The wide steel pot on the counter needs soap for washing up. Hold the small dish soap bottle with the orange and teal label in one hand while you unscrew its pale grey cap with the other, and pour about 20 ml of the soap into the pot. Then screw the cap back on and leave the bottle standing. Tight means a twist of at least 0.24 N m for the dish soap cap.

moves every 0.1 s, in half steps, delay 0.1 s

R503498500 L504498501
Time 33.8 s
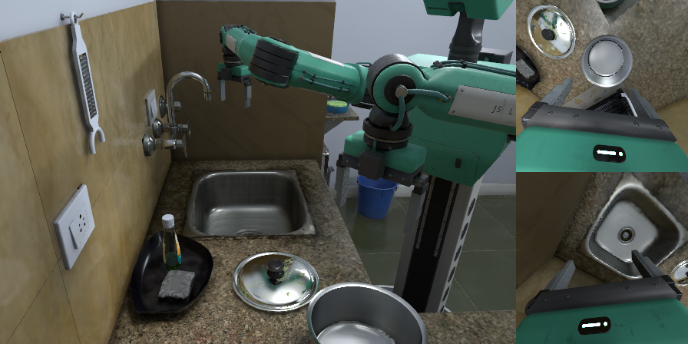C527 R480598579501600499575499434110e510545492 L547589387501600500574499433110e639548380

R503494500 L504494501
R504484501e502490497 L503484500e494490501
R503470502e502474497 L502472501e494474501
R503458502e502462497 L503458502e494462501
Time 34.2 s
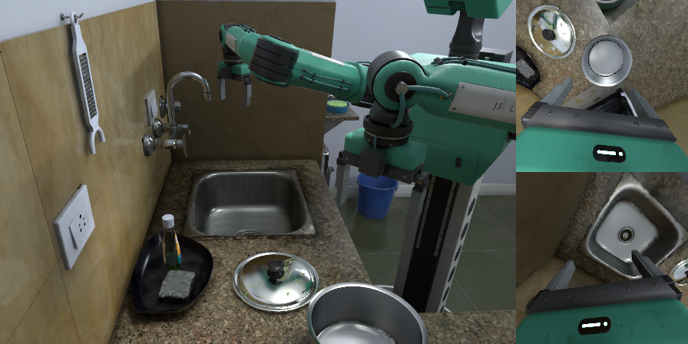C527 R480595578501600500575499434110e510542492 L547586387501600500574499433110e639545380

R503448502e502458497 L504450501e496458502
R503444500e502456497 L504444501e496456502
R503446500e502458497 L503448500e494456501
R503454500e501460496 L503454500e494458501
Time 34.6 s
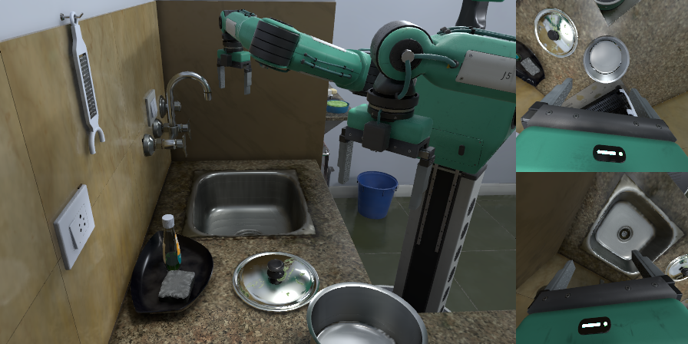C527 R480584579501600500575499434110e510532492 L547575387501600500574499433110e639535380

R503456500e501458496 L503456500e494458501
R503452500e502456497 L503452502e496456502
R504452501e502458497 L503452502e496458502
R503454502e502460497 L504454501e496460502
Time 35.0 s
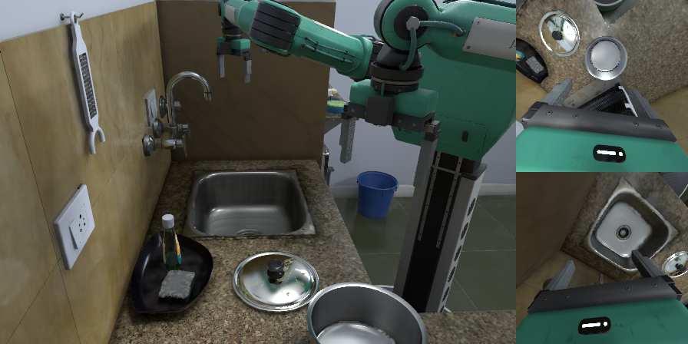C527 R479575578501600500575499434110e510523492 L547566387501600500574499433110e639526380

R504458501e501464496 L504458501e494462501
R503458500e501464496 L503460500e496462499
R503456500e501460496 L503456500e494458501
R503454502e502458497 L504454501e496458502
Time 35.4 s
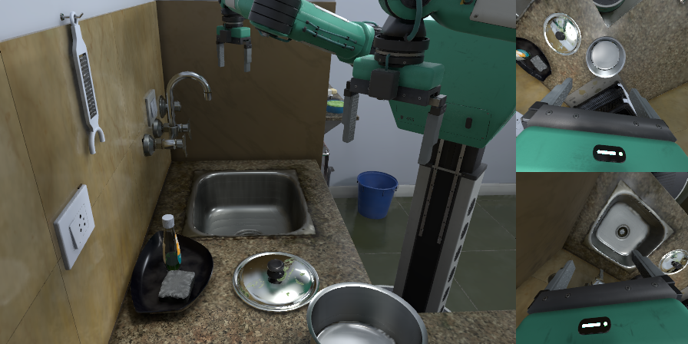C527 R479567578501600500575499434110e510516492 L547559387501600500574499433110e639519380

R503460502e502462497 L504460501e497462500
R504472501e499472494 L504472501e496470499
R503486500
R503494500
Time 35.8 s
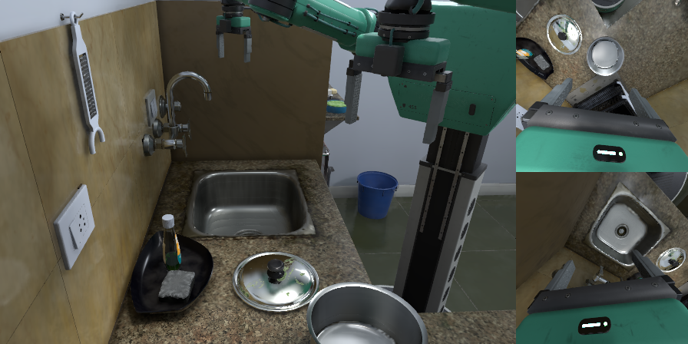C527 R480560579501600499575499434110e510507492 L547551387501600500574499433110e639510380

hold
hold
hold
R502488490499496504500 L505496503
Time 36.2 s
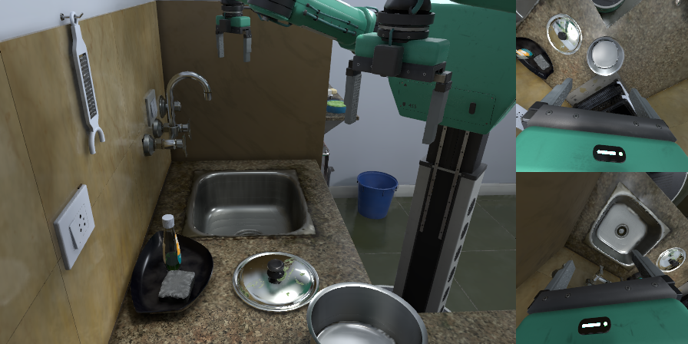C527 R479560578501600500575499434110e510507492 L547552387501600500574499433110e639510380

R498476474500492507500
R494454449498484513500
R490436427496478519500
R486424408496472524500
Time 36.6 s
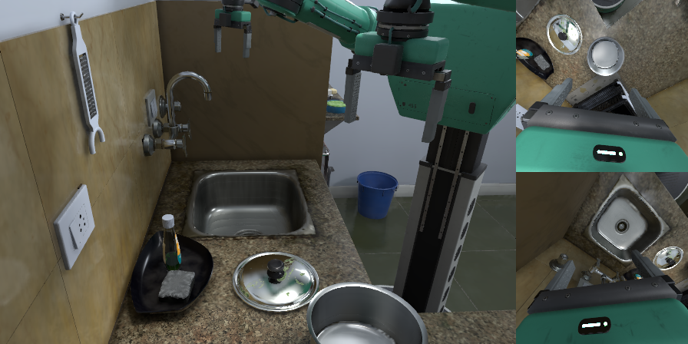C527 R478554571494600498580504440110e514505488 L547552388501600500574499433110e639510380

R483420398498468528500
R481424391499466529500
R477430386500462532497
R475446382503458534500
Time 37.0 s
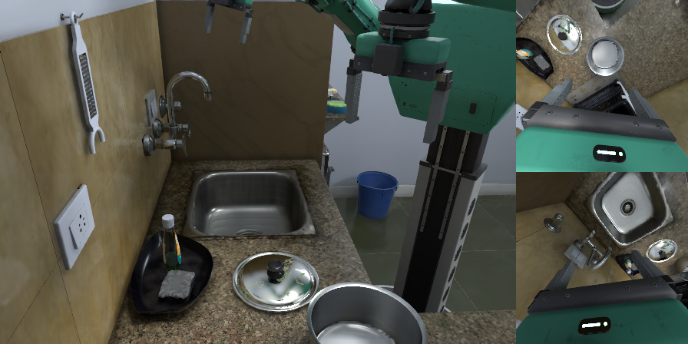C527 R473537546473596493590523463107e536498473 L547552387501600500574499433110e639510380

R474460387505458535500 L502498501
R484478425503472524500e544538462
R495490472e492556480
Re462570491
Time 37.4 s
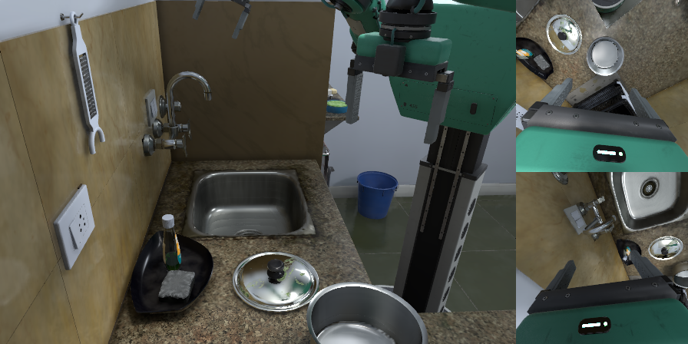C527 R470532530459590488591539482107e547501466 L548552387501600500574499433110e639510380

Re456572496
Re457574499
R502498504500500500500e456574503
R497500473503490509500e487574491
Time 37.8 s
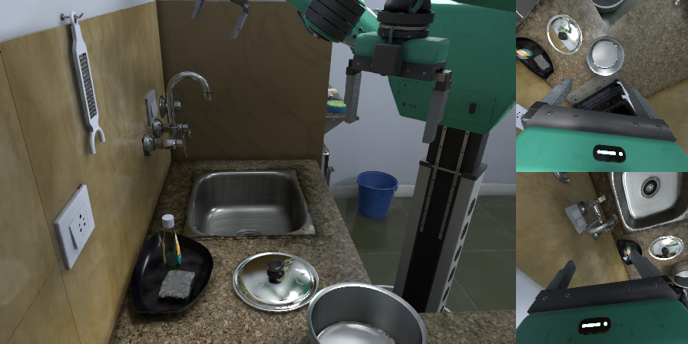C527 R469532530459591488591538482107e537518466 L547552387501600500574499433110e639510380

R482504424509470526500e540568467
R473514388516456536500e576572453
R472528383521452539500e568612462 Le496502502
R478534406518462534500e531642487
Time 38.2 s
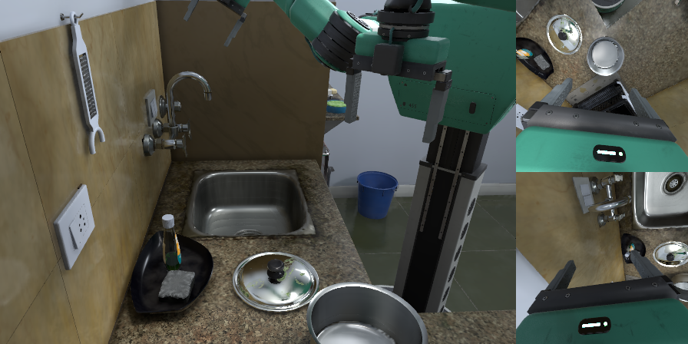C527 R465534514446583485583555506107e544529460 L547552387501600500574499433110e639510380

R488522455509480519500e493620510
R494506491e470582523
Re462564527
R500502503499498502497e461566531
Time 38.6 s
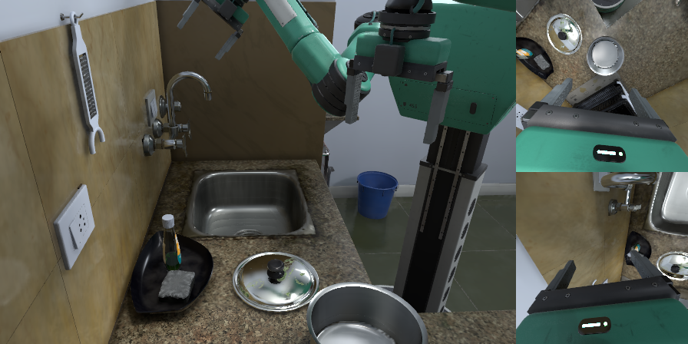C527 R463539504439577482575563520107e545552461 L547552387501600500574499433110e639510380

R493528468510484514500e499596526
R483560430522470528500e548624519
R479584412528462534500e559658541
R481592416529462535500e540682582
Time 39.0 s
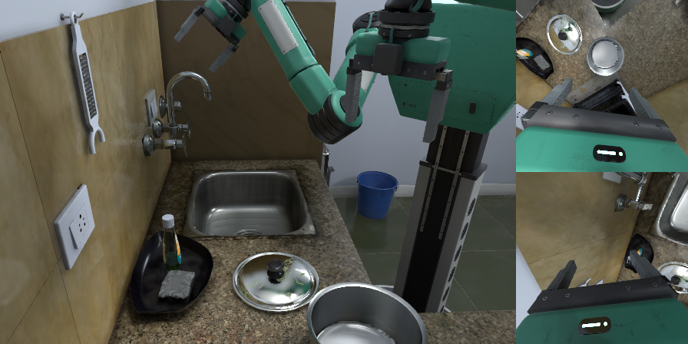C527 R460547495433571481563569536104e545571466 L547552387501600500574499433110e640510380

R483602427530466533500e526690623
R485608434530468531497e529668637
R489612439531468529500e540636631
R492614441531470529500e539610630
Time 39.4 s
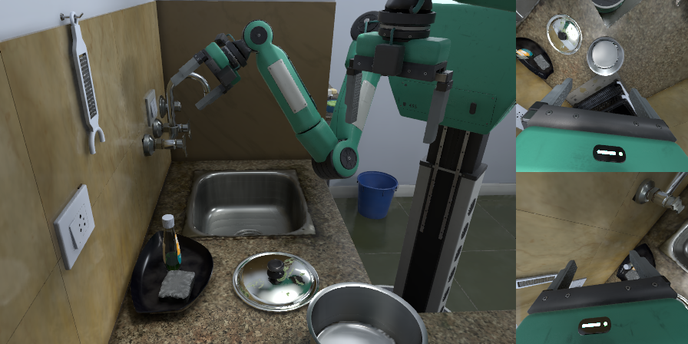C527 R456569480423560478535569564101e552607487 L547552387501600500574499433110e639510380

R497614444532472527500
R499616448533474526500
R502616452533476526500e544550587
R504618456534476524497e539540581
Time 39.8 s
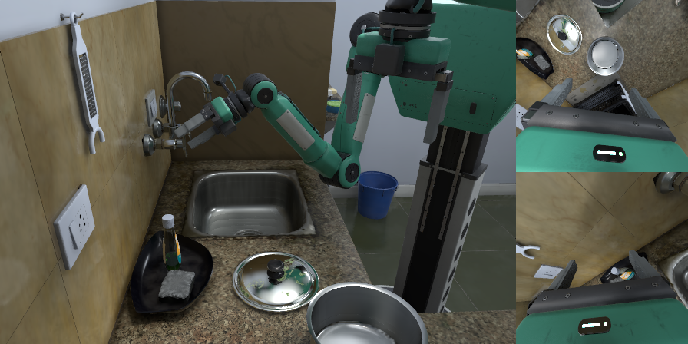C527 R456593469417550476509555583101e561626511 L547552387501600500574499433110e639510380

R507620459536478525500e533532575
R511620459537478524500e525524569
R519620462538478522500e520518558
R524612466538480522500e517512546
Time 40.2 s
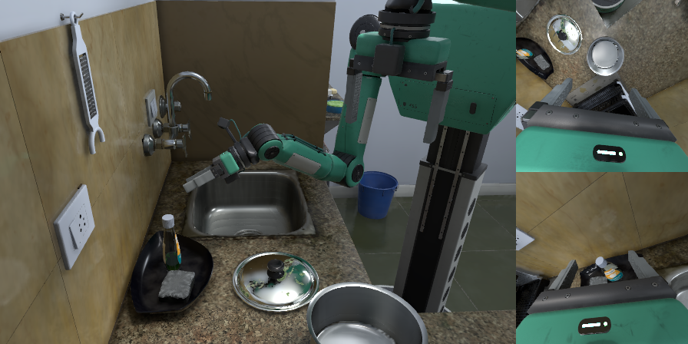C527 R457619460414543474488531594098e569634527 L547552387501600500574499433110e639510380

R526604469538482519500e515510535
R526584474531484515500e510506521
R520558482522488510500e505502511
R512536489514492508500
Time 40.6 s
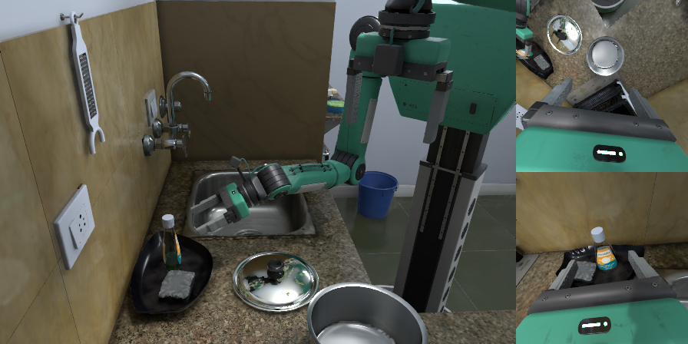C527 R462639454412539474473505596098e573636535 L547552387501600500574499433110e639510380

R505514496
hold
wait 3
R502496504
hold
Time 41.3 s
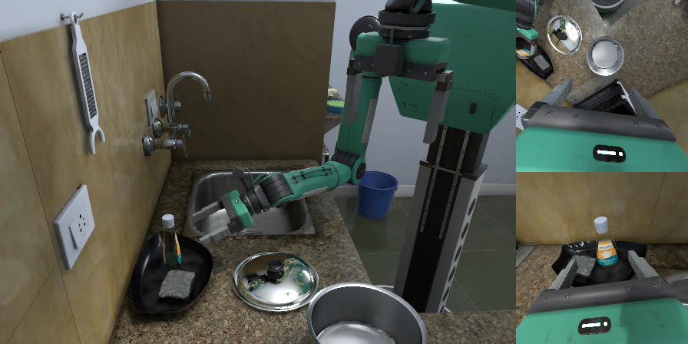C527 R463642453411538473471500596098e573636537 L547552387501600500574499433110e639510380

hold
hold
R493504500500500500497
R481512499
R464528499
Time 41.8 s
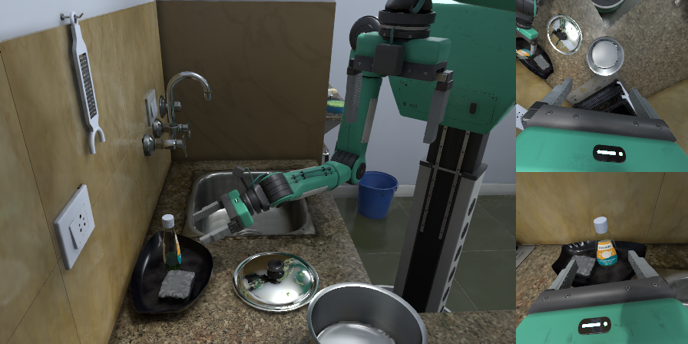C527 R463643453412538473471500596095e573636537 L547552387501600500574499433110e639510380

R449540496500500500492
R438544491
R435540489500500500495
R440534488
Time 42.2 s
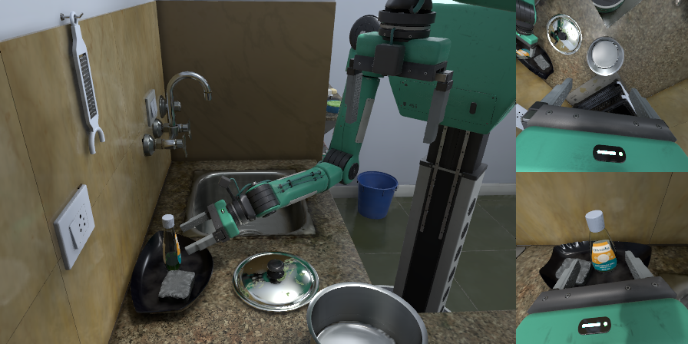C527 R451651451411538473471500596082e563633533 L547552387501600500574499433110e639510380

R450526487
R465516490
R477508494
hold
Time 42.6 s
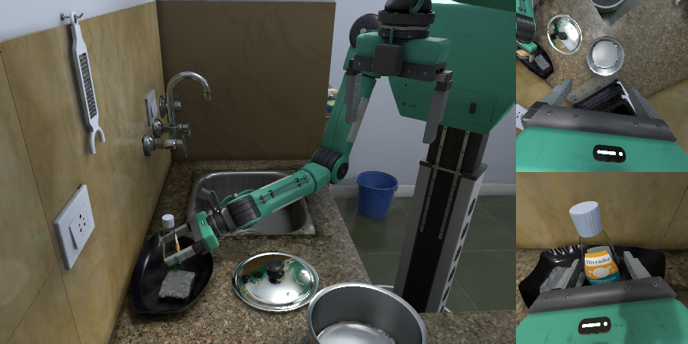C527 R441657449411538473471500596082e556631529 L547552387501600500574499433110e639510380

R499498502500500500497
hold
R502498501500500500460
R502498501500500500460
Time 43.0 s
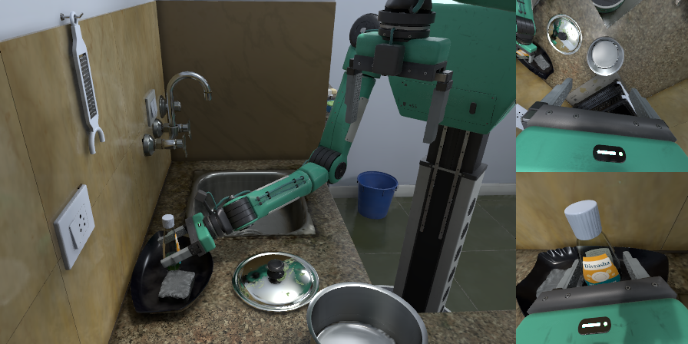C527 R440657449411538473471500596069e556631528 L547552387501600500574499433110e639510380

R502498501500500500490
R502498501500500500490
R502498501500500500490
hold
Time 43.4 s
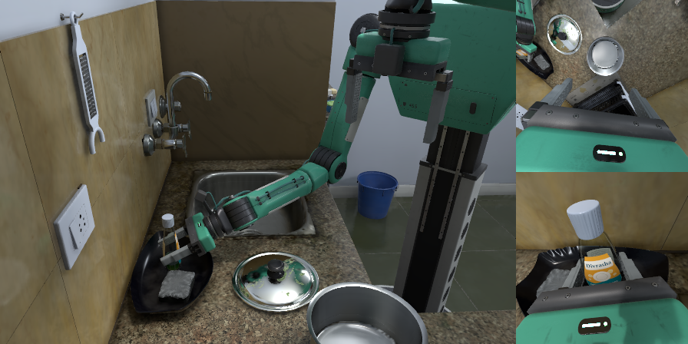C527 R440657448411538473471500596064e556631528 L547552387501600500574499433110e639510380

hold
hold
hold
R503484502e503500492 L498500510500512500497
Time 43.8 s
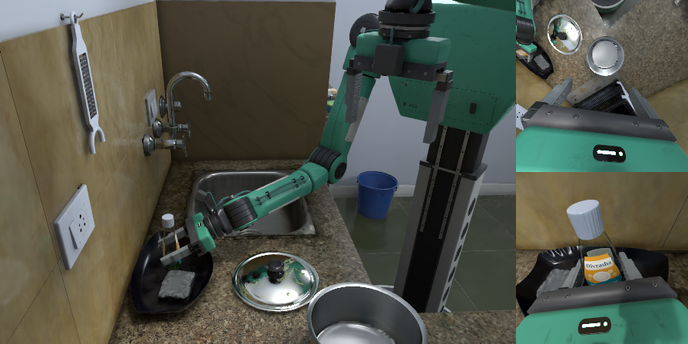C527 R440657448411538473471500596064e556631528 L547552387501600500574499433110e639510380

R506468502 L492504521500528500489
R513442502500498500500 L484512540500554500500
R525428506500496500500 L477518554500576500489
R554430511499490502500 L469522569500594500500e457518516
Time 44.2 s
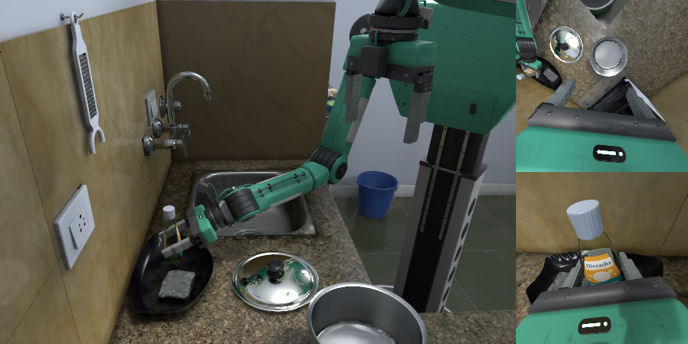C527 R443647449412538472470500595064e557632531 L544554394501600500546500411088e635513381

R581440513499482502500 L466522576499606502490e452516520
R602452515500474500500 L466524576499610502500e450518523
R616458512500470500500 L465524578500610500490e447524527
R623466513499470502500 L463524577500608500500e445522530
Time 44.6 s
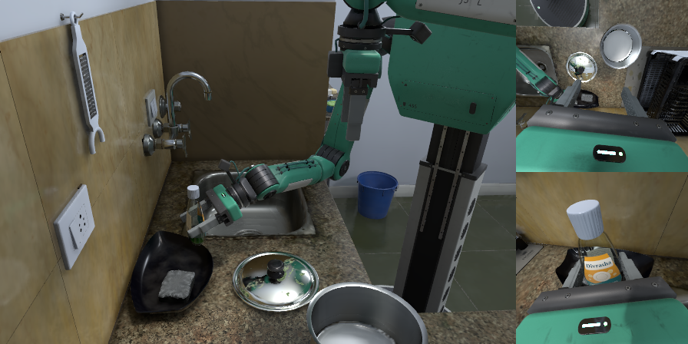C527 R462637451418538458455500589064e563635547 L536559410501600500471500404068e625516386

R626468512499468502500e531504588 L463524577502610501491e447524531
R626470515500468500500 L465524575502612501500e448526532
R622470514500470500500e490486598 L466526576500610500494e448522537
R611474512500472500500e479482590 L464526580499610502500e446520543
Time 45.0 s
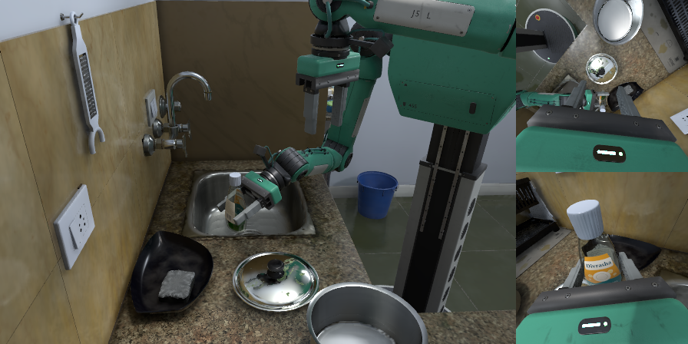C527 R488630454429538441437500577064e568635566 L528565426501600500411501455053e614520392

R588480510500478500500 L462526579499610502497e447520544
R561486506500484500500 L461528580500612500500e446522550
R538492505500490500500 L462530579500610500500e446524553
R519494501 L459538579500608503500e447526555
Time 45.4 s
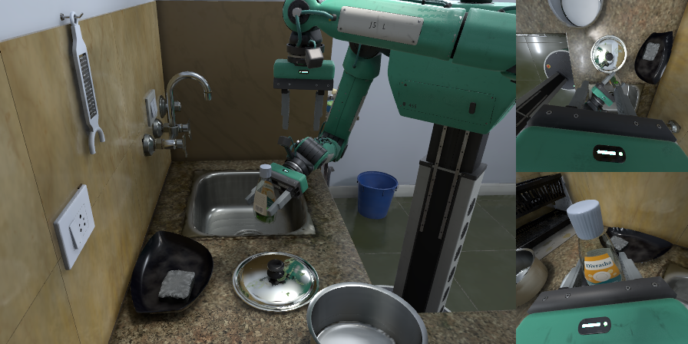C527 R501627456436538433428500569064e567633575 L521570440501600500403501523050e606523400

L459550576500604503500
R503498500 L460564565499594502500
L463574550499580502500
L469572537499560502500
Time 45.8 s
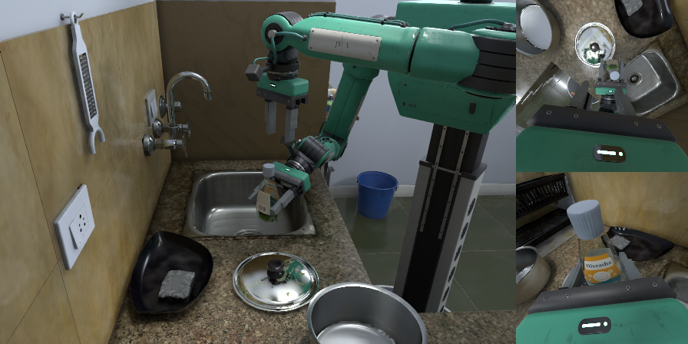C527 R502627456437538433427501569064e567633577 L512582455501600500441501581050e596530411

L477562526502544501500
L487544515502528501500e486520524
L494526508499516502500e490508515
L499508504499508502500
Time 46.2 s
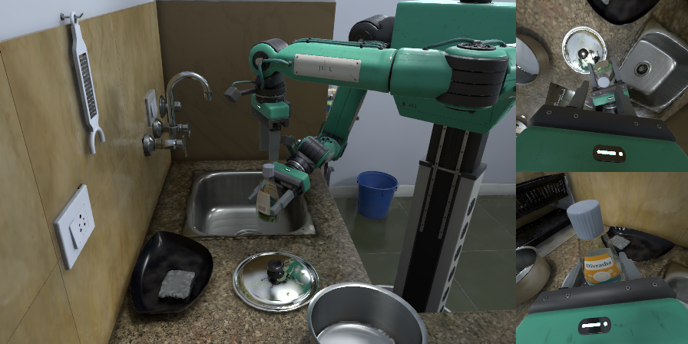C527 R502627456437538433427501569064e567633577 L507594460501600500467500594050e591537419

hold
hold
L503498500
hold
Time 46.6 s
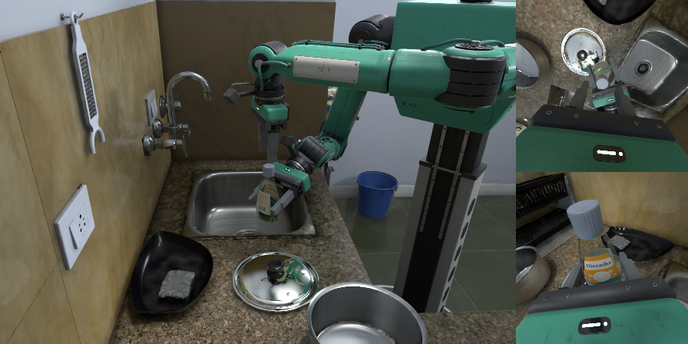C527 R502627456437538433427501569064e567633577 L506595460501600500469500595050e590538419

hold
L506496502
R506498499
L506496499
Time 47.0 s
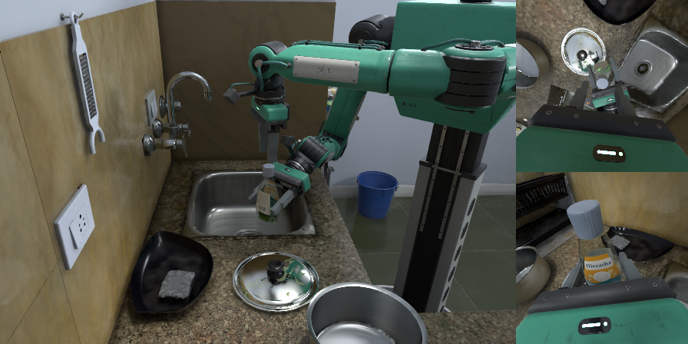C527 R502627456437538433427501569064e567633577 L506594461501600500469500595050e590538419

hold
hold
hold
L507510505500500500497
L508522506500500500492
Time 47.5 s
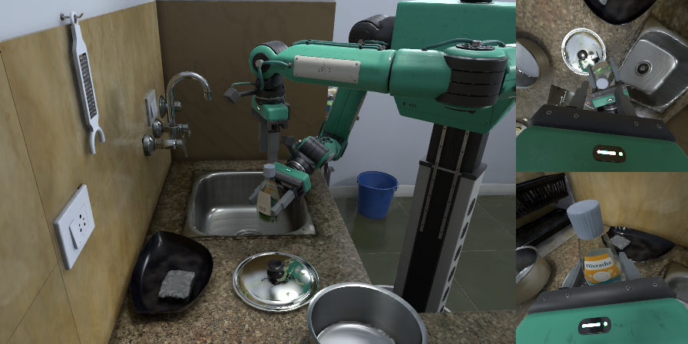C527 R502627456437538433427501569064e567633577 L507594460500600500469500595050e590538419

L509540504
L508548503499500502490
L506544502
L504530501
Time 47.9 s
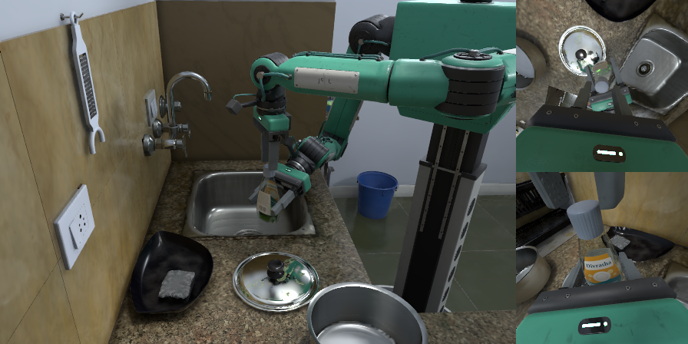C527 R502627456437538433427501569064e567633577 L508603461500600500469501595040e591543419

L504514501
L504502501
hold
L503496500500500500460
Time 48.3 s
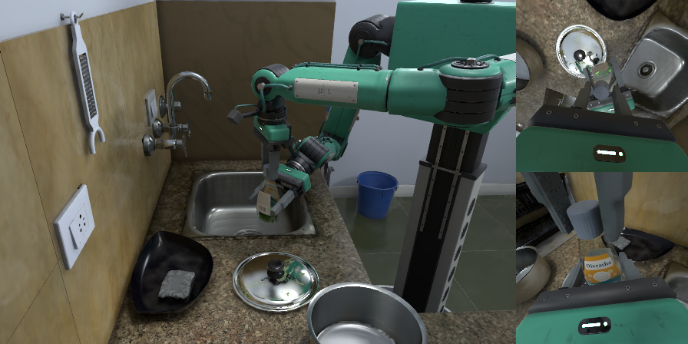C527 R502627456437538433427501569064e567633577 L508606461500600499469501595040e591544419

hold
hold
hold
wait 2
L504498501502486501500
